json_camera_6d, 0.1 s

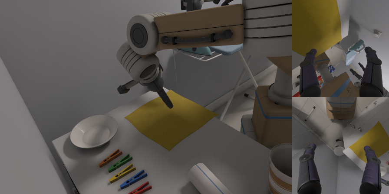R 170 -208 832, 14 81 57, -16 58 -80, 126, tips 0 -74 146, 0 74 147. L 33 -37 704, 21 17 96, -51 -82 25, 126, tips 0 75 146, 0 -74 147. Camera 1452, -13 -81 -56
{"right": {"position": [0.170, -0.208, 0.832], "rotation": [0.978, -0.016, -0.210, -0.162, 0.582, -0.797], "gripper": 0.126, "thumb": [0.000, -0.074, 0.146], "index": [0.000, 0.074, 0.147]}, "left": {"position": [0.033, -0.037, 0.704], "rotation": [-0.835, 0.544, 0.085, -0.511, -0.823, 0.250], "gripper": 0.126, "thumb": [0.000, 0.075, 0.146], "index": [0.000, -0.074, 0.147]}}

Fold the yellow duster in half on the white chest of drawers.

{"right": {"position": [0.170, -0.208, 0.832], "rotation": [0.978, -0.015, -0.210, -0.162, 0.580, -0.798], "gripper": 0.126, "thumb": [0.000, -0.074, 0.146], "index": [0.000, 0.074, 0.147]}, "left": {"position": [0.014, -0.038, 0.695], "rotation": [-0.862, 0.507, 0.011, -0.474, -0.814, 0.337], "gripper": 0.126, "thumb": [0.000, 0.075, 0.146], "index": [0.000, -0.074, 0.147]}}
